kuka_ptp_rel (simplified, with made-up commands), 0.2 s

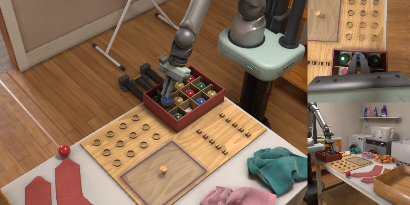R joints 2 23 10 119 -15 12 11, 573 61 132, 45 6 -89, 14 -99 0, 9. Torso joints 503. Base. Camera 1362 921 1275, -45 -53 -72, -76 65 -1

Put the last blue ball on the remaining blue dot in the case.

PTP_REL {A1 -1.66, A2 2.02, A3 -1.91, A4 0.44, A5 -0.68, A6 -2.59, A7 0.81}
GRIP(0.1)
